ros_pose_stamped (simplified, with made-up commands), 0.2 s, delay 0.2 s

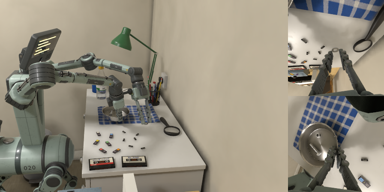R 542 -188 41, 15 40 -91, 24 -90 -36, 4. L 663 -276 67, 17 -47 -86, 94 34 0, 23. Camera 417 -1418 641, 18 91 -36, 98 -18 5
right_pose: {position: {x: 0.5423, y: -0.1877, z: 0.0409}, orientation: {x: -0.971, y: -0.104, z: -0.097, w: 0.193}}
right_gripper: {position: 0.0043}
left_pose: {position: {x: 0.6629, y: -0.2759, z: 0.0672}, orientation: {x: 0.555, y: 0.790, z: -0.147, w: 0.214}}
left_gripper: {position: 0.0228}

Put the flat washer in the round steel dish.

right_pose: {position: {x: 0.5422, y: -0.1878, z: 0.0418}, orientation: {x: -0.970, y: -0.103, z: -0.096, w: 0.197}}
right_gripper: {position: 0.0000}
left_pose: {position: {x: 0.6621, y: -0.2742, z: 0.0705}, orientation: {x: 0.555, y: 0.790, z: -0.147, w: 0.213}}
left_gripper: {position: 0.0193}
